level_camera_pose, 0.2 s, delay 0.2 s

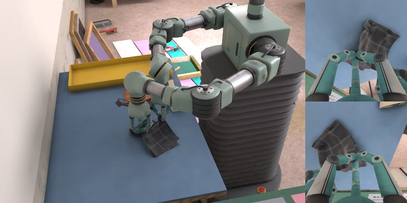R -5 879 1002, 0 100 0, 93 0 -37, 1, tips 0 -8 143, 6 2 142, -10 4 144. L -95 880 930, 0 100 0, -14 0 99, 1, tips 0 9 143, 7 -5 143, -5 -6 143. Base. Camera 961, -3 62 78, 100 5 0
R499720500500600500593500463001t500500500i500500500m500500500 L476720483500600500486500599001t500500500i500500500m500500500 B500500500

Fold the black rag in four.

R497708502499600500595500468000t500509495i489495492m515493491 L475709483500600500481500598000t500490495i487508491m510509492
